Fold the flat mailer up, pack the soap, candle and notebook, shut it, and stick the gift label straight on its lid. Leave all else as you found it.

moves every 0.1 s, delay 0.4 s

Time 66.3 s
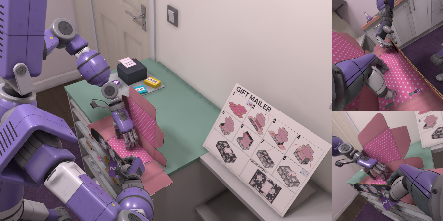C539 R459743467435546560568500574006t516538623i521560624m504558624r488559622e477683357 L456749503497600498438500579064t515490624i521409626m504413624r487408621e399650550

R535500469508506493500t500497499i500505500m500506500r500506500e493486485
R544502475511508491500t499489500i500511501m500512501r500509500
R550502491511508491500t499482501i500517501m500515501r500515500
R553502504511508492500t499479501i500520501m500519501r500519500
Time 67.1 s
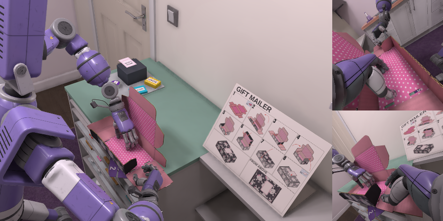C539 R482743455448544573574481564041t515520624i521577625m504575625r488574622e477678355 L456749503497600498438500579064t515490624i521409626m504413624r487408621e399650550

R533500526e514505527
R534501526e514504530
R533502525
R522502526
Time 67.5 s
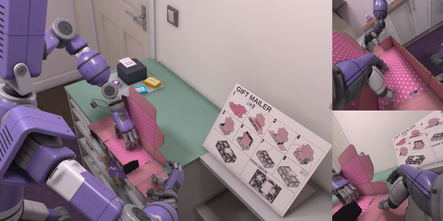C539 R501743461455540580576471557066t515507625i521587625m504587625r488588622e481683364 L456749503497600498438500579064t515490624i521409626m504413624r487408621e399650550

R507502527
R495502524
R488502518
R484505507
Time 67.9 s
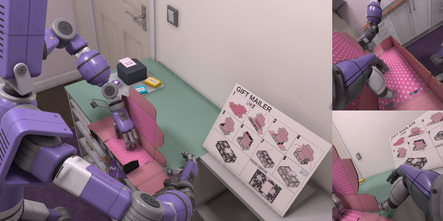C539 R514743471455540580576471557066t515506624i521587626m504587625r488588622e486685376 L456749503497600498438500579064t515490624i521409626m504413624r487408621e399650550

R482507496
R480508488
R476505486
R473502489498500503500
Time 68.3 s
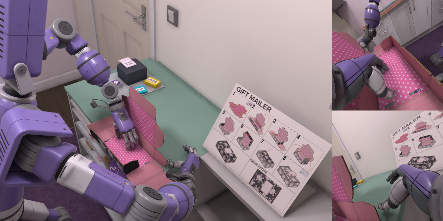C539 R511744480455540580577471557066t515506624i521587626m504587625r488588622e486688378 L456749503497600498438500579064t515490624i521409626m504413624r487408621e399650550

R470499496496500506500t500499500
R470497506494500508500
R472496515493500509500t501497500
R481497514495499507500
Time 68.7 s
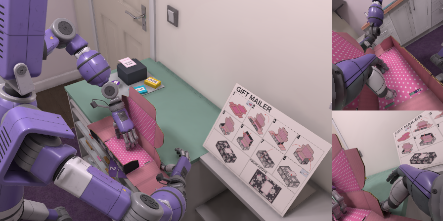C539 R502746475456540580577471557066t515507625i521587626m504587625r488588622e483688371 L456749503497600498438500579064t515490624i521409626m504413624r487408621e399650550

Rt502498500
Rt502498500
hold
hold
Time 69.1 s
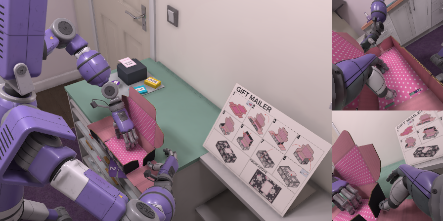C539 R490745478451542577579485559066t514506624i521587626m504587625r488588622e481688368 L456749503497600498438500579064t515490624i521409626m504413624r487408621e399650550

Rt501500500
R501501502
R502501502
Rt500501500
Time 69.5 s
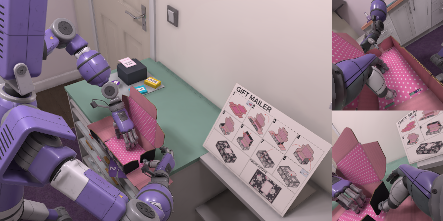C539 R489744478450542576579486559068t515505624i521587626m504587625r488588622e482688368 L456749503497600498438500579064t515490624i521409626m504413624r487408621e399650550

hold
Rt500502500
hold
R500501503499501501500t499505500i500496500m500496500r500496500
R497500506499501502500t499505500m500495500
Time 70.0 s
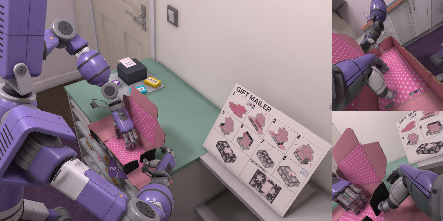C539 R490744478450542576579486560068t516505624i521587626m504587625r488588622e482688368 L456749503497600498438500579064t515490624i521409626m504413624r487408621e399650550

R494500508498500502500t500505500i500496500r500496500e501501503
R495500508t500505500i500495500m500495500r500495500
R496500506499500501500t501505500i500495500m500495500r500495500
R497500504499500502500i500495500m500495500r500495500
R497500503t500504500i500495500m500495500r500495500
R497500504499500501500t500504500i500495500m500495500r500495500
